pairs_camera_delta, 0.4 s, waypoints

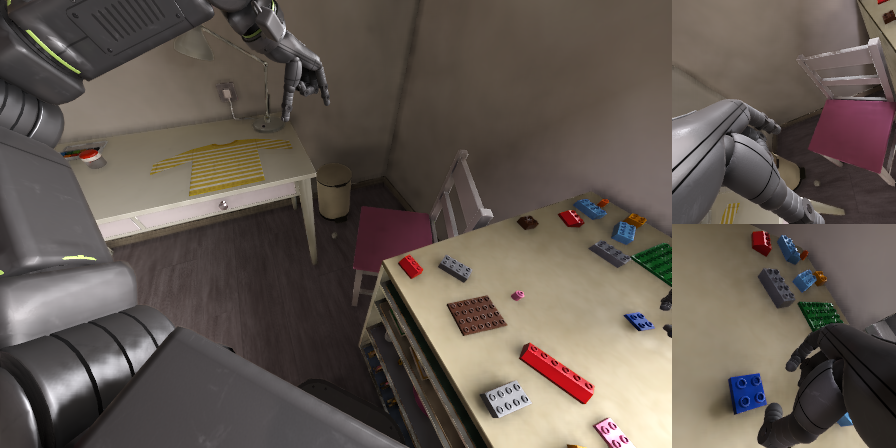R 635 184 434, 0 66 75, 61 -59 53, 23, tips 13 14 91, 14 63 92, 5 37 55, -8 35 49, -18 35 44. L -53 -217 418, 0 66 75, -71 53 -46, 61, tips 13 11 103, 13 -89 104, 5 -36 63, -8 -34 56, -18 -33 50. Base. Head 23 48. Camera 1289, 0 -66 -75

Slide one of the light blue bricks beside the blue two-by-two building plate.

R: position x=+76 y=+0 z=-17 rotation rx=+0.1 ry=-18.1 rz=-20.1 grip=+9 thumb thumb_x=-1 thumb_y=-6 thumb_z=+1 index index_x=-1 index_y=+8 index_z=+0 middle middle_x=+0 middle_y=-1 middle_z=+7 ring ring_x=+0 ring_y=-2 ring_z=+4 little little_x=+1 little_y=-2 little_z=+2 | L: position x=+1 y=+0 z=+0 grip=+1 thumb thumb_x=+0 thumb_y=+0 thumb_z=+0 index index_x=+1 index_y=+0 index_z=+0 middle middle_x=+0 middle_y=+0 middle_z=+1 ring ring_x=+0 ring_y=+0 ring_z=+1 little little_x=+0 little_y=+0 little_z=+1 | base forward=+0 left=+0 turn_left=+0.0
